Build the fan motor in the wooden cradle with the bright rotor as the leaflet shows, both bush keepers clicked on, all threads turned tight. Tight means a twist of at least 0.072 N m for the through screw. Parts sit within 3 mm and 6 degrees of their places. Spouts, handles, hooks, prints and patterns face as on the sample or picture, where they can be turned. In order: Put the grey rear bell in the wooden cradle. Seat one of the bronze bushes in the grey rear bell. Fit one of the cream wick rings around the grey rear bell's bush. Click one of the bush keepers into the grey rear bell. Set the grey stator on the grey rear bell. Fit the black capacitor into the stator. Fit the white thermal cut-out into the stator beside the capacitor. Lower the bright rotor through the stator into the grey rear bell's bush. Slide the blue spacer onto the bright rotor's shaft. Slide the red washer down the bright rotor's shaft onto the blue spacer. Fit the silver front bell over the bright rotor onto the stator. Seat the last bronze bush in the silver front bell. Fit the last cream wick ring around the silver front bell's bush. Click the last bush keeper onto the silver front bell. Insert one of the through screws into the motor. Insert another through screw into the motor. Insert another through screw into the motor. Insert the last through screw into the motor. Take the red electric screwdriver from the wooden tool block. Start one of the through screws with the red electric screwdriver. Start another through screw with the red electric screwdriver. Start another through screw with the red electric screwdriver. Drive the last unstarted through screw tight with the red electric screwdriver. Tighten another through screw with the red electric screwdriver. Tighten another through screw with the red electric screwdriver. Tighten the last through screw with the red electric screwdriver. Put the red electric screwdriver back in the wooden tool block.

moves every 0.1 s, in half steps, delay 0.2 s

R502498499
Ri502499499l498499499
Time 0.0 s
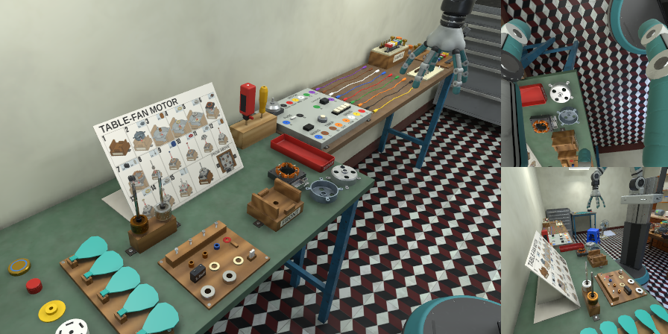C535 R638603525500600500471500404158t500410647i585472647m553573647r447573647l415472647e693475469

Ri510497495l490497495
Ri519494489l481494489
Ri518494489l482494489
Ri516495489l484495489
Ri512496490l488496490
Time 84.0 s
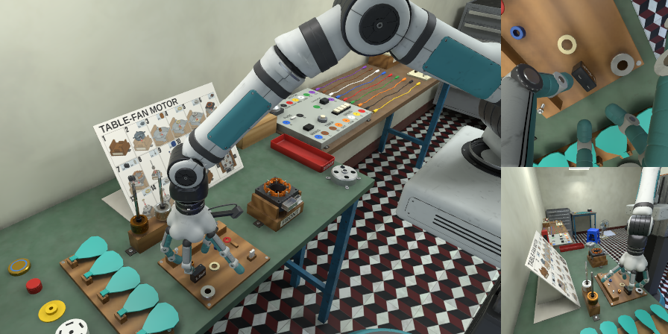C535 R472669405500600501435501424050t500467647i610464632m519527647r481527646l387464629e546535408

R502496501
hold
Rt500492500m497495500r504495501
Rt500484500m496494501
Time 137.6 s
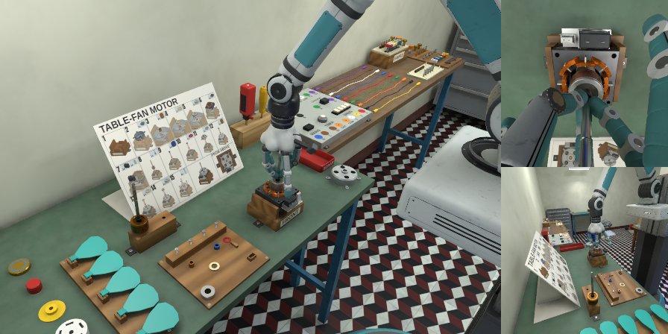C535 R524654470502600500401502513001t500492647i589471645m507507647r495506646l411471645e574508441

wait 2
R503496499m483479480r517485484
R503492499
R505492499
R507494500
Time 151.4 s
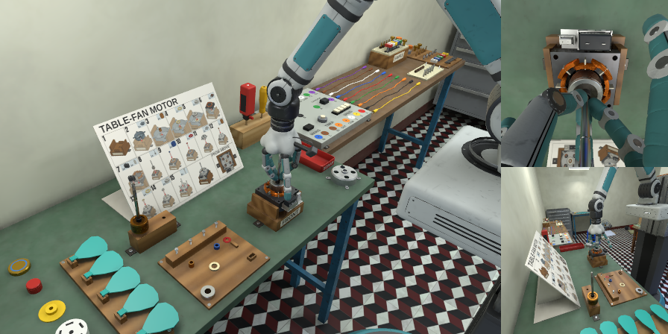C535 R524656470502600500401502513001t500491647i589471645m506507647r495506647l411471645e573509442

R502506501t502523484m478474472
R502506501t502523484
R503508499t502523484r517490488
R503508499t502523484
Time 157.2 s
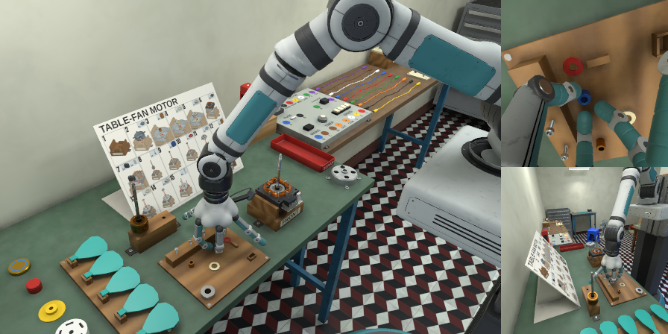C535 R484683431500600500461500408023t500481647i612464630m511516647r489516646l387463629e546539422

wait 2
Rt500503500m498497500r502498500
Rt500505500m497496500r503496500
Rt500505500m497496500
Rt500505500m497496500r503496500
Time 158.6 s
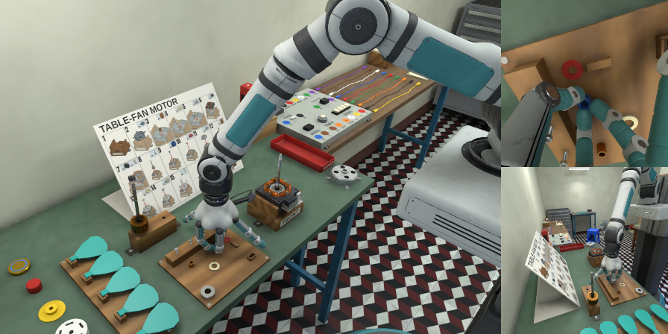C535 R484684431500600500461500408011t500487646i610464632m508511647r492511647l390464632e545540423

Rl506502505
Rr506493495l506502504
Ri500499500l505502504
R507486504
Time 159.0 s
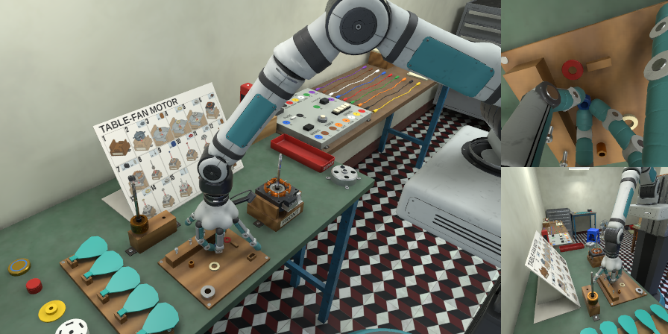C535 R484684431500600500461500408010t500488646i600468640m508511647r492511646l397467638e545540423

R513464513i499500500l504501502
R519452518501508498500l500499500
R524456522500522496500
R529460526498532492500i497501502l496499497
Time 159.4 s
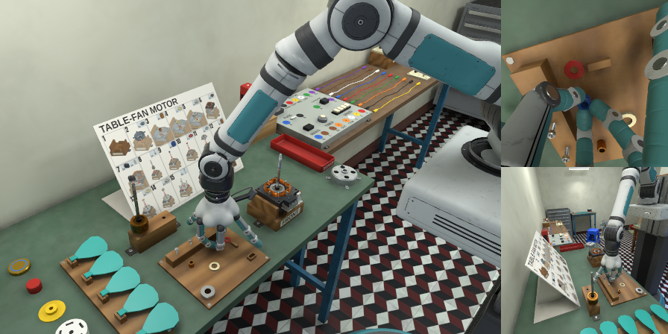C535 R485681432500600500461500408010t500488646i599467640m508511647r492511646l402468641e547537423

R532456533499536490500i495502503m494492494
R536452538499538490500
R538450537499536490500
R540448538499536490500i497501501
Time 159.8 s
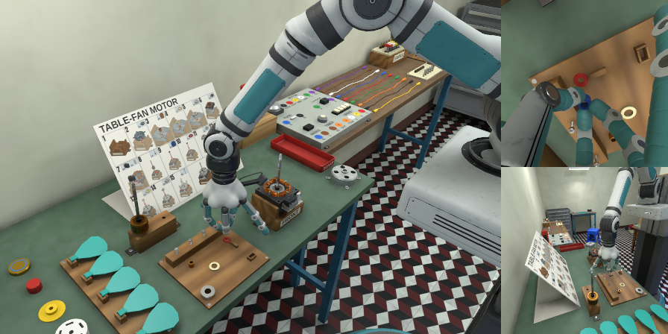C535 R491672438505600499443502418010t500487646i597468642m508511647r492511646l403468642e551530426

R539446540499536490500
R541448541499536490500i497501501
R540448542499536490500i497501501
R540448542499536490500
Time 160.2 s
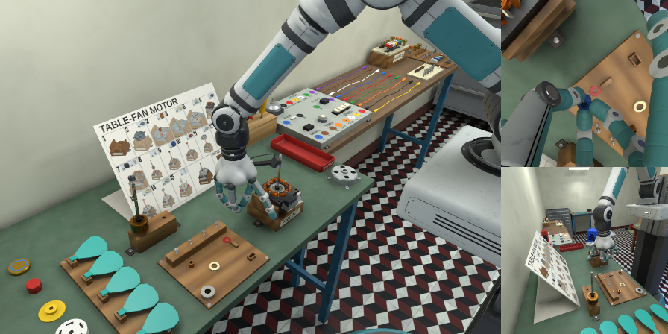C535 R499661446511599496423506437010t500487646i592470644m508511646r492511646l405469643e557522431

R539448540499536490500
R539448540499536490500
R541448541499536490500
R541448541499536490500
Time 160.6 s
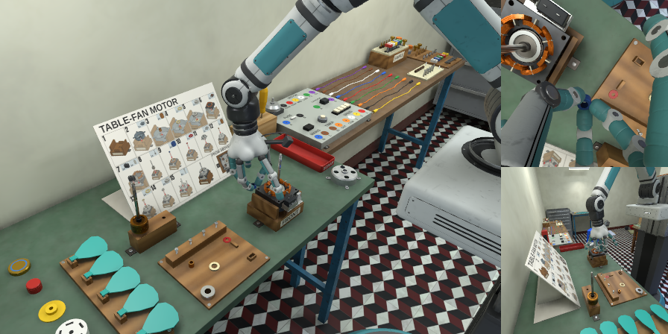C535 R507650455516598491409511460010t500487646i589471645m508511646r492511646l405469643e564515435

R541448541499536490500
R539448540499536490500
R540450538499534490500
R533456534499530490500
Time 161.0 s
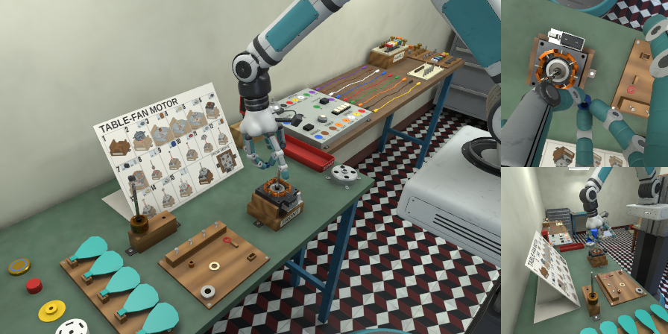C535 R515639463520597485403518486010t500487646i589471645m508511646r492511646l405469643e571510439

R527466525500522493500
R517480515500514496500
R510490506
R503496502
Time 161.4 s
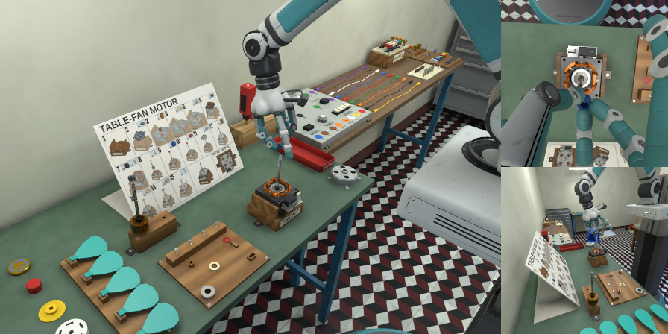C535 R522630470522595480403524507010t500487646i589471645m508511646r492511646l405469643e577507441

hold
hold
hold
R503514499
R503528499
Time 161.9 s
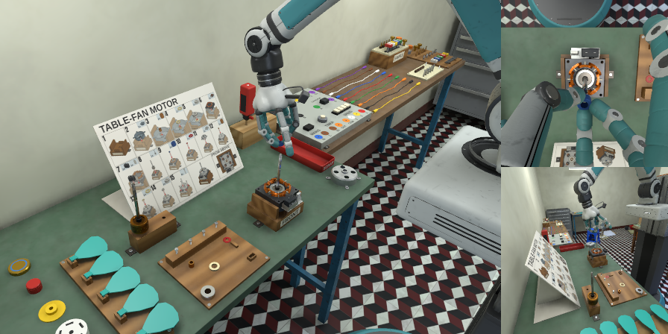C535 R523629471523595479404525510010t500487646i589471645m508511646r492511646l405469643e577506442

R503528499m494493495r507493495
R503518499
R504510498
R507504497
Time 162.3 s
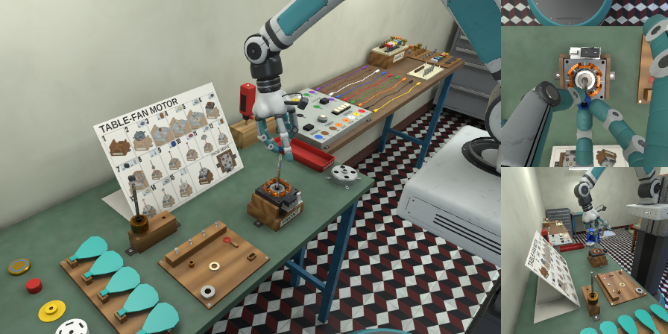C535 R523634471523595479404525510010t500487646i589471645m508511646r492511646l405469643e575508443

R507502497
R507500497
R508500495505500508500
R508500495514500515500
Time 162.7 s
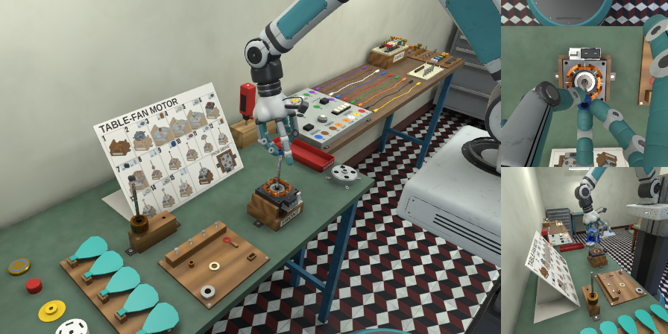C535 R523636470523595480404525510010t500488646i589471645m508511646r492511646l405469643e575509443

R509498496520500521500
R508498495521500524500
R507500497521500524500
R505502499518500520500
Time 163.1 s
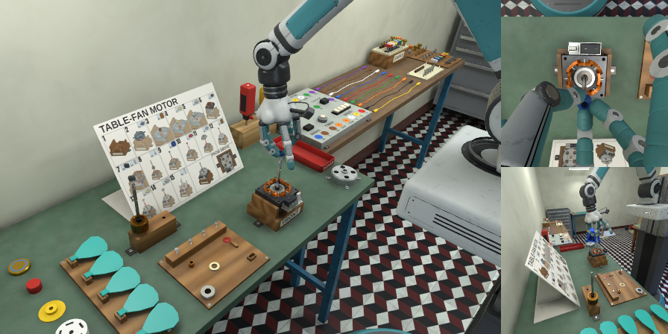C535 R524636470514598488402515511010t500488646i589471645m508511646r492511646l405469643e579504440

R503502499510500511500
hold
hold
hold
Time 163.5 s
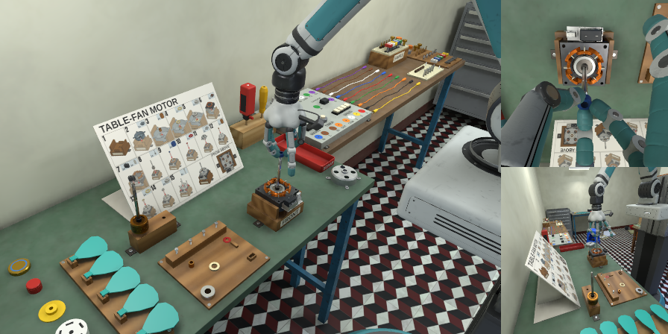C535 R524637470500600500401500512010t500488646i589471645m508511646r492511646l405469643e585499435

hold
hold
R504524500
R504552500
R502570501
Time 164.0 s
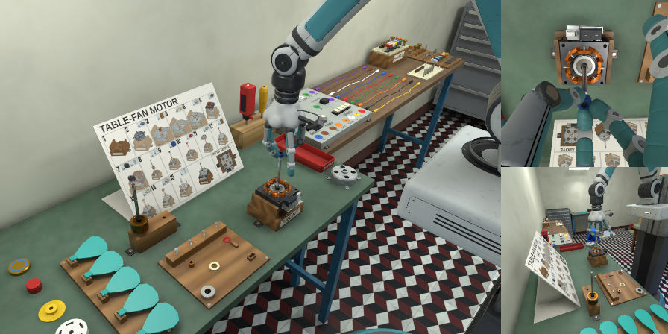C535 R524637470500600500401500512010t500488646i589471645m508511646r492511646l405469643e584499435

R502572501
R503570499
R505562499
R503544499
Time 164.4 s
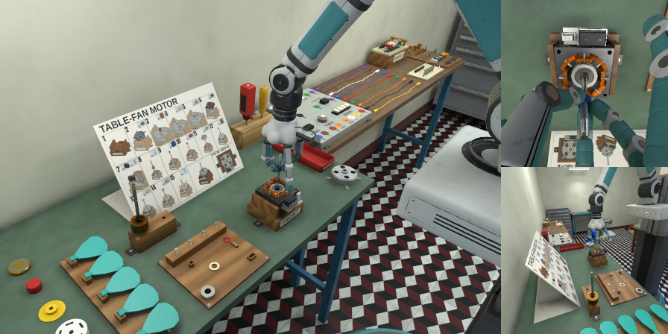C535 R524650470500600500401501512010t500488646i589471645m508511646r492511646l405469643e577506440

R503526499
R503510499
hold
hold
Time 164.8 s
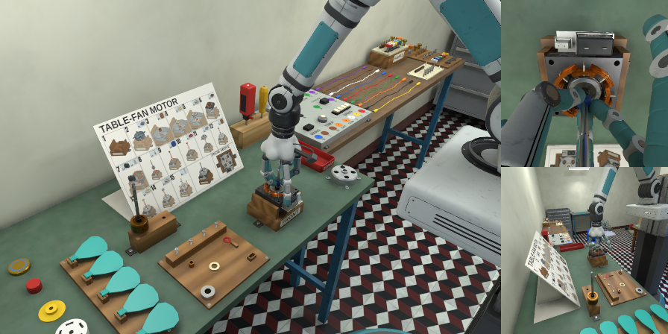C535 R524661470500600500401500512010t500488646i589471645m508511646r492511646l405469643e571512443

Rt500505498m496496498r503496498l497499498
Rt500499500m500499500r500499500l499500500
Rm500501500r500501500
Rm500501499r500501499
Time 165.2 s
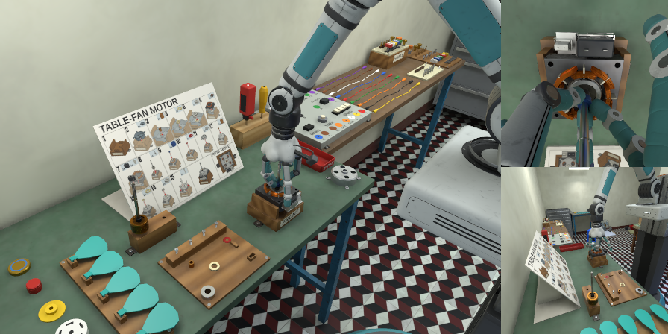C535 R524661470500600500401500512011t500487646i589471645m508511647r492512646l405469644e571512443

Rt500500499m501501499r500501499
Rt500499500i502500499m501501500r499501500
Rt500496500i504499498m502503500r498503500l497499498
hold
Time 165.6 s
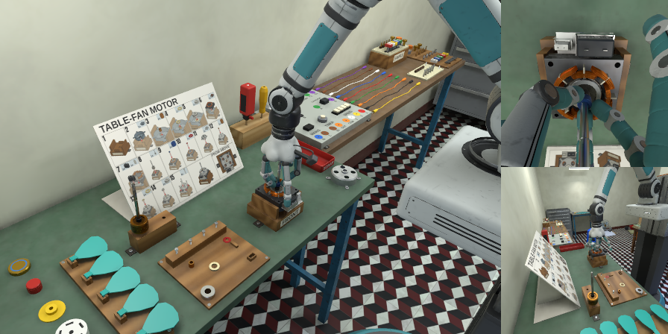C535 R524661470500600500401500512014t500486646i589471645m509512646r491513646l405469643e571512443

Ri508497496l493498495
Ri511496493r499501500l490497493
Rt500499500i512496492l488496491
Ri512496492
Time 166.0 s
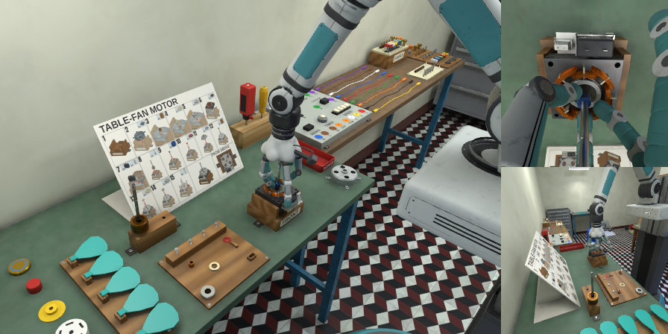C535 R524661470500600500401500512021t500482646i595469642m511515646r489515646l400468640e571512443

Ri508497494l494498495
Ri507498494l496498496
Ri504499496
R502486501t500497500i502499498m502503500r498502500l497499497
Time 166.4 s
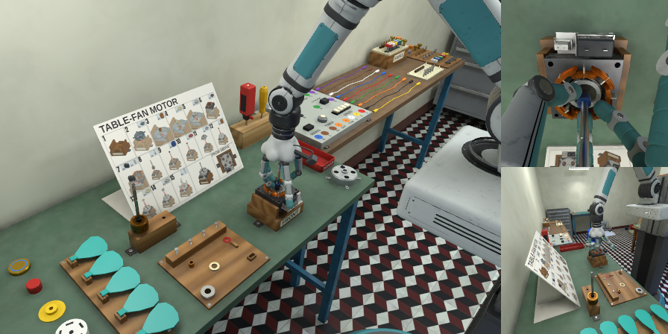C535 R524661470500600500401500512021t500481646i609465633m511515646r489515646l391465633e571512443

R502462501i505498495l497499497
R503434499
R503410499
R497412493500508500500i502499498l497499497
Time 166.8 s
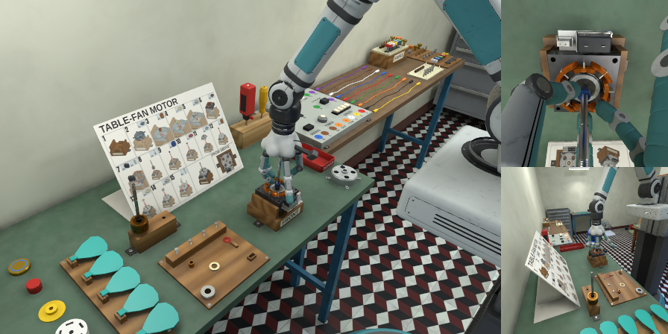C535 R524656470500600500401500512026t500479646i608465634m512517646r488517646l390464631e573510442

R486434485500522500500i502499498
R478464478500536500500
R478492478500550500500i504499496
R478510478500560500500
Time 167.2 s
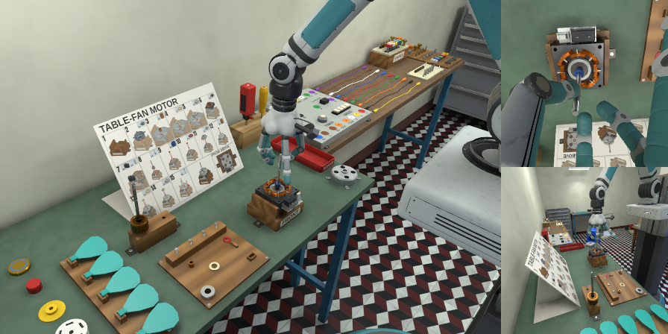C535 R522640467500600500403500523027t500478646i608464633m513518647r487517646l389464631e581501436

R478522475500564500500
R476530474500564500500i502499498
R475534471499564502500
R474536470499562502500
